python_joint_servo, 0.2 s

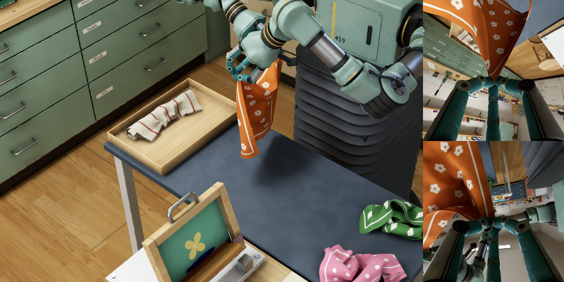R joints 74 64 -52 136 -75 56 96, 348 -88 278, 6 91 -42, -75 32 58, 0, tips 0 -9 144, 5 3 144, -6 3 144. L joints 94 12 -51 84 -127 112 107, 541 -64 338, 19 -58 -79, 37 79 -49, 0, tips 0 10 144, 5 -3 143, -5 -3 142. Torso joints 302. Base. Camera 1555 852 1324, -53 -53 -66, -68 73 -5
right.servo_j([1.289, 1.114, -0.910, 2.365, -1.312, 0.985, 1.681])
right.gripper.move(0.000)
right.move_thumb(0.000, -0.009, 0.144)
right.move_index(0.005, 0.003, 0.144)
right.move_middle(-0.006, 0.003, 0.144)
left.servo_j([1.643, 0.212, -0.898, 1.458, -2.223, 1.961, 1.871])
left.gripper.move(0.000)
left.move_thumb(0.000, 0.010, 0.144)
left.move_index(0.005, -0.003, 0.143)
left.move_middle(-0.005, -0.003, 0.142)
torso.move(0.302)
base.move(0.000, 0.000, 0.000)

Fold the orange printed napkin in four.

right.servo_j([1.338, 1.149, -0.902, 2.397, -1.316, 1.000, 1.831])
right.move_thumb(0.000, 0.003, 0.138)
right.move_index(-0.009, -0.005, 0.133)
right.move_middle(0.009, -0.005, 0.133)
left.servo_j([1.644, 0.172, -0.930, 1.432, -2.271, 1.938, 1.913])
left.move_thumb(0.000, -0.001, 0.138)
left.move_index(-0.008, 0.005, 0.134)
left.move_middle(0.007, 0.003, 0.134)
